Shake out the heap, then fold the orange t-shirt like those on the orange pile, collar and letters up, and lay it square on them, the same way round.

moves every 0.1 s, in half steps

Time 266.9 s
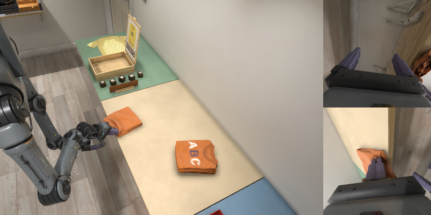C546 R445758448561564546445577467003e405710338 L413803464585529544525404516092e336716460

L497470504503504494500
L498452505506506490500e499504546
L501448506506506490500e496504545
L501460506504504491500e494502532
L496474497502504495500e482504518
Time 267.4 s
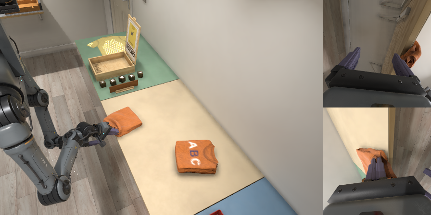C546 R445758448561564546445577467003e405710338 L413793465589521541519402511092e335716471

L498476496502504495500e461506511
L500472504505502493500e458504511
L501470511505502493500e475502517
L502462508505506488500e483500527
L501450506506510486500e475500534
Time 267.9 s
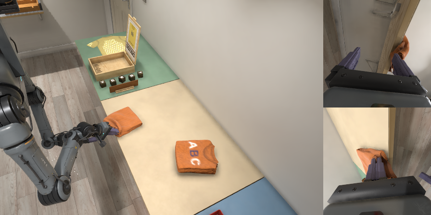C546 R445758448561564546445577467003e405710338 L413784466592513537512401506092e328717476

L500446504508510485500e469500532
L502448504510510484500e476498524
L504458503510508484500e484500508
L505464502509506482500e486502491
L508470503510504481500e493504474
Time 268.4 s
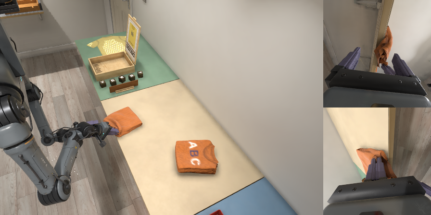C546 R445758448561564546445577467003e405710338 L414771467595496531496400497092e321717481

L514474506512502480500e502504461
L520478508512500480500e513504455
L523482510510500484500e522502455
L529490512506500490500e522500468
L537496515e519500485
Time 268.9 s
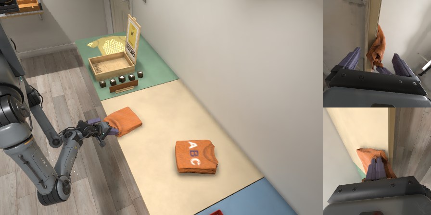C546 R445759448561564546445577467003e405710338 L421767470593480529482402488092e325718471

L535498515e514500497
L524498512e509500500
L512500505e504500498
hold
hold
hold
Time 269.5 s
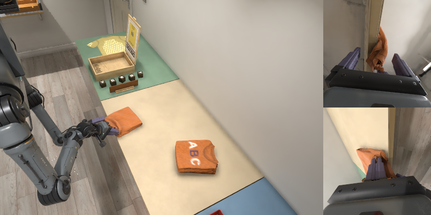C546 R445758448561564546445577467003e405710338 L425766472593480529482402488092e327717470

L500498500500500500491
L500496500500500500479
L500494500e488502506
L500494500500500500467e483502507
L498494501e486502507
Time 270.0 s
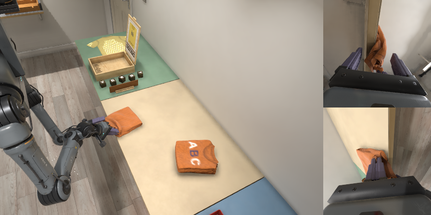C546 R445758448561564546445577467003e405710338 L425765472593480530482402489075e325718472

L500492500500500500472e488502506
L503494501e490502503
L503496501500500500488e492500502
L501496502e492500502
L501496502500500500490e492500502
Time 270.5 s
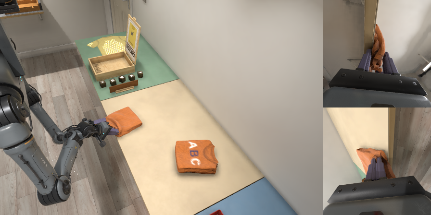C546 R445758448561564546445577467003e405710338 L426764472593480530482402488035e322718473

L501498502500500500490e493502499
L503498501500500500490e495502498
L503498501500500500490
L503500501500500500495
L503500501
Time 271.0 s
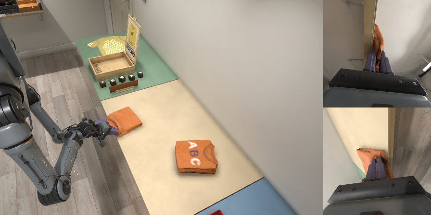C546 R445758448561564546445577467003e405710338 L426763472593480530482402488016e321718473

L502500499500500500495
L500500500500500500490
L500500500
L503500501500500500494
L503500501500500500494
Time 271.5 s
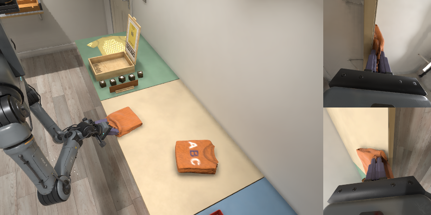C546 R445758448561564546445577467003e405710338 L426763472593480530482402488008e321718473

hold
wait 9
R498500501 L498500501
R496500502 L494500501
R490500503502500499500 L488498502499502503500
R487500505 L486498503497502504500
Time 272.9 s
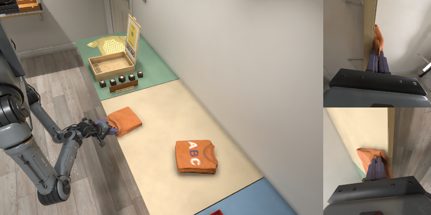C546 R444758448562564546445577467003e404710338 L425763473594480529483402489008e319718474

R485500506 L480500506497502506500
R486500503501502497500 L479498504497502506500
R484500504 L478498505497502506500
R482500505502502499500 L477498503497502506500
R483500507502502499500 L478498505497502506500
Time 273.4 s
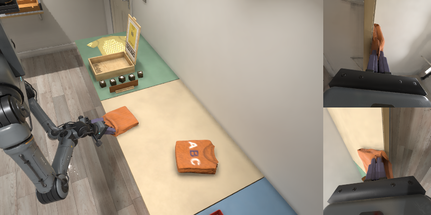C546 R439758449563563546445578469003e401712340 L420763474595487528489401493008e312717482

R483500507501502497500 L478498505497502506500
R485500506 L479500504496502505500
R487502505 L483498502497502504500
R492500502502502499500 L489498501497500504500
R496500500 L494500501
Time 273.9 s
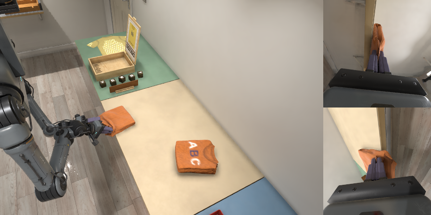C546 R436758451564561546446579470003e399713343 L415762475596493527493400496008e306715487

L496500500
R500500500 L498500501
hold
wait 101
R500500500500500500510
R500500500500500500509
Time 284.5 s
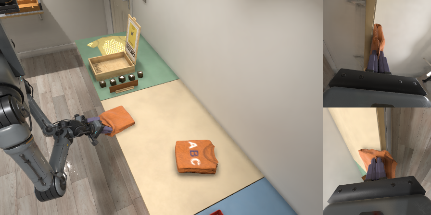C546 R435758451564561546446579471003e398713343 L414762475596493527493400496008e306715487

hold
hold
R500500500500500500509
hold
hold
hold
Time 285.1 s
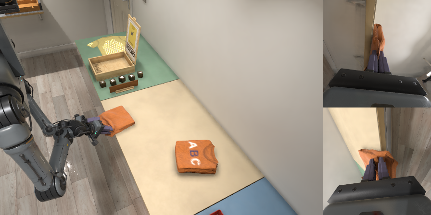C546 R435758451564561546446579471020e398713343 L414762475596493527493400496008e306715487

hold
hold
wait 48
R500498500
R496494497
R492488493
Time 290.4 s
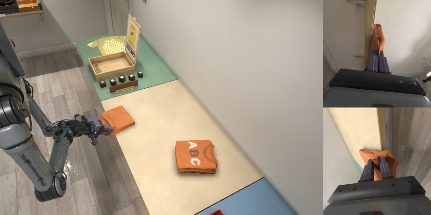C546 R435757450564561546446579471022e398713343 L414762475596493527493400496008e306715487

R482482487
R472478481501500497526
R459486474504498491500
R453496470510498484540
R458504472512496480540
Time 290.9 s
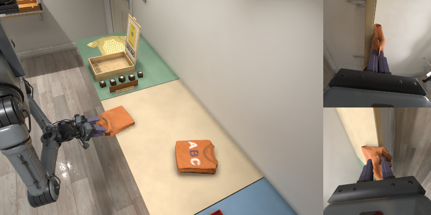C546 R425754444568553550453584474033e393713338 L414762475596493527493400496008e306715488

R468508478514496479540
R483514489515498476538
R493518495515498476531
R496526497514496479500e498504510
R499532498514496479519
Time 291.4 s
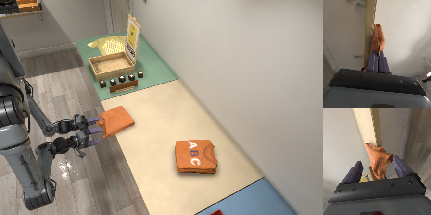C546 R422759441575531558473595485091e390712335 L414762475596493528493400496008e306715488

R499534498512498480500
R497532499510498484500
R498524501507498487500
R500516500
R502508499501500497500
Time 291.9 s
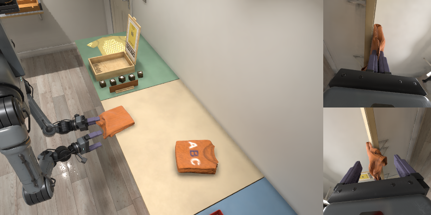C546 R421766441577517561485598491092e387714340 L414762475596493528493400496008e306715488

hold
hold
hold
R501500502502500499500
R501500502503500496500e488502504
R505500504506500490500e479504511
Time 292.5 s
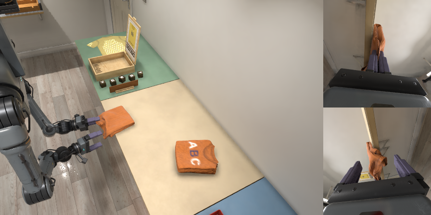C546 R422766441578515561486599493092e386715341 L414762475596493527493400496008e306715488

R505502504509500486500
R504502507510500484500e470508525
R504502507510500481500e461508529
R504504507510500481500e459508537
R504502507510500481500e462506545
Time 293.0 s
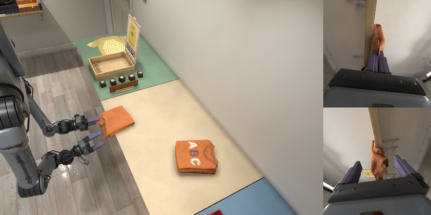C546 R423766443579497562502600502092e377717349 L414762475596493528493400496008e306715487

R505502506509500482500e468506546
R505502504508500485500e475504542
R502502504506500490500
R499502503504500495500
hold
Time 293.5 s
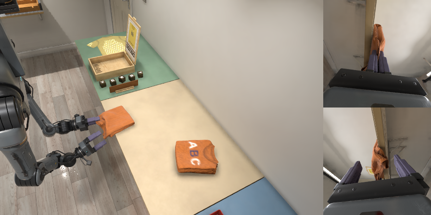C546 R424767444577483561514599509092e371717359 L414762475596493528493400496008e306715487

hold
hold
hold
R504498507
R507498514
R509498518
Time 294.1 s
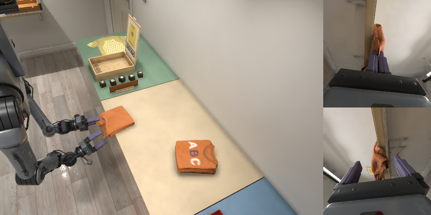C546 R424767446577483561514599509092e371717360 L414762475596493527493400496008e306715487

R507500514
R505500509
R500500504500500500492
R498498501
R499496498500500500483
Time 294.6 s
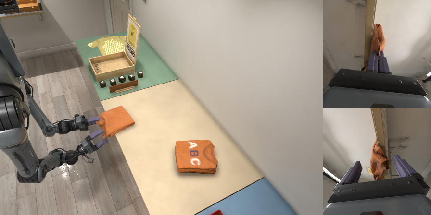C546 R425767448577483561514599509092e372717362 L414762475596493527493400496008e306715487

R499494498
R500494500500500500480
R500494500
R500494500500500500491
R500494500
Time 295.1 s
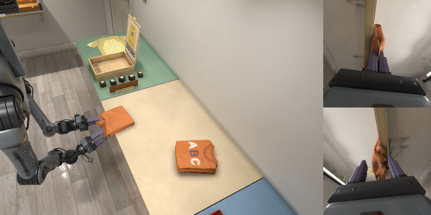C546 R425765448577483561514599509056e373717360 L414762475596493527493400496008e306715487

R500492500500500500491
R500492500
R500494500499500498488
R500494500
R500492500500500500488
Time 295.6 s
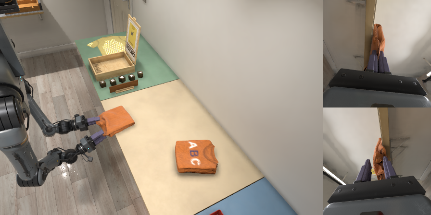C546 R425763448577483561515598509035e373717358 L414762475596493527493400496008e306715487

R499494498
R499496498500500500488
R498496501
hold
hold
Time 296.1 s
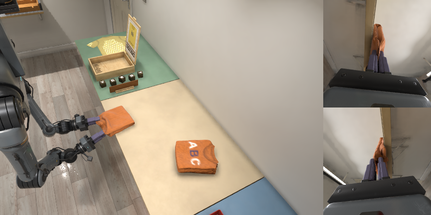C546 R425762448577483561515598509011e374717356 L414762475596493527493400496008e306715487

R500500500500500500494
R500500500500500500494
hold
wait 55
R502496499499500503500
R503492501498500505500
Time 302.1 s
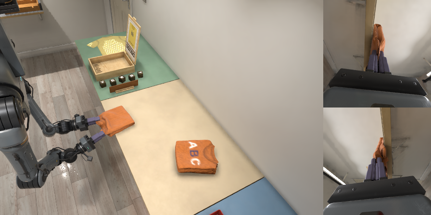C546 R425761448578484561514599509004e374717355 L414762475596493527493400496008e306715487

R504486500496500509500
R504480500492500511500
R504476500491500514500
R507474501490500516500
R511478503490500519500
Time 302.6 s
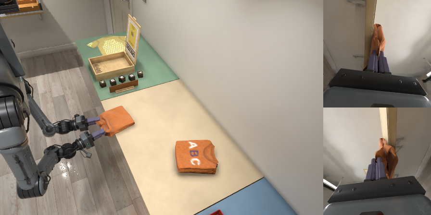C546 R427756448579497561502600502004e379716345 L414762475596493527493400496008e306715487

R513480502491500518500
R513484504490498516500
R513488504489498517500
R522490507490500519500
R527492508491500518500
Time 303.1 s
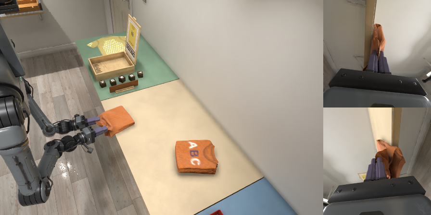C546 R431752449577517561485599492004e385714338 L414762475596493527493400496008e306715487

R530494509490500516500
R526498507490500516500
R516506505494500510500
R508514503
R501522502
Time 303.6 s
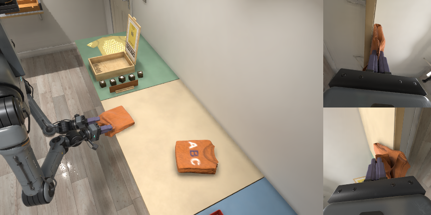C546 R437753451575529560475596486004e388713338 L414762475596493527493400496008e306715487

R500526500501500497500
R500522500
R500516500502500499500
R500508500
hold
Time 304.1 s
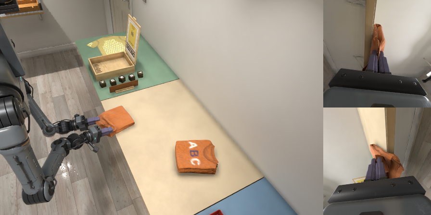C546 R437758451575527560476596487004e388714340 L414762475596493527493400496008e306715487

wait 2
R497500499 L498500501
R493500499501500497500 L498500501501502502500
R487500498502500495500 L495500503499504503500
R483500498503500494500 L494500505499504503500
R479500499503500494500 L492500506499506503500
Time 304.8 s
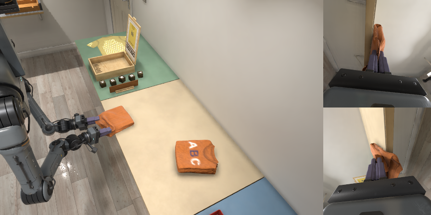C546 R434758451576524560479597488004e386714340 L413762475597494525495400496008e304714490

R478500498503500494500 L492500506499506503500
R480500497505500493500 L491500509498506501500
R483500498503500494500 L494500505498504501500
R486500498503500496500 L497500504499504503500
R493500499501502497508 L497500504
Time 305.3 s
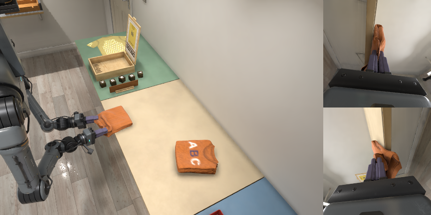C546 R429758450577518561484598491004e382715341 L412762477598496521497400498008e302713495

hold
R500500500502500499500
hold
hold
L500500500
